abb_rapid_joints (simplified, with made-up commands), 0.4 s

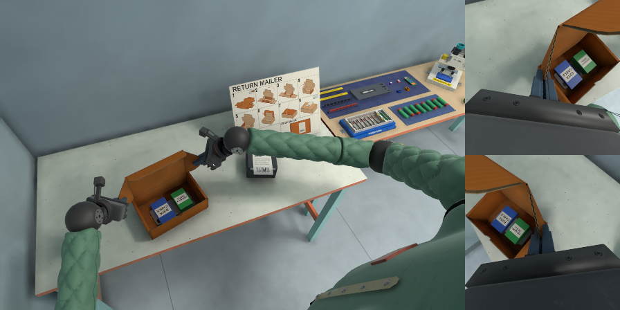R joints 36 33 -57 107 39 -56 8, 763 -5 152, 47 50 -73, 77 -64 6, 2. L joints 12 39 -18 109 54 -63 -23, 754 280 152, 50 -47 -73, -73 -68 -6, 2. Torso joints 839. Base. Camera 174 268 1007, 50 -37 -78, -55 -83 4
T_ROB_R: MoveAbsJ [36.5,33.3,-57.4,106.6,39.4,-55.7,7.6], v10, fine, tool0;
T_ROB_R: g_MoveTo 2.3;
T_ROB_L: MoveAbsJ [11.7,38.7,-18.2,108.6,54.2,-62.9,-23.3], v10, fine, tool0;
T_ROB_L: g_MoveTo 2.3;
Set_torso [838.8];
Set_base [0.0,0.0,0.0];

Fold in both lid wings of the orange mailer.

T_ROB_R: MoveAbsJ [30.4,28.5,-53.6,109.5,20.7,-63.1,26.2], v80, fine, tool0;
T_ROB_R: g_MoveTo 0.0;
T_ROB_L: MoveAbsJ [7.1,32.9,-15.6,113.5,35.4,-63.0,-4.1], v60, fine, tool0;
T_ROB_L: g_MoveTo 0.1;
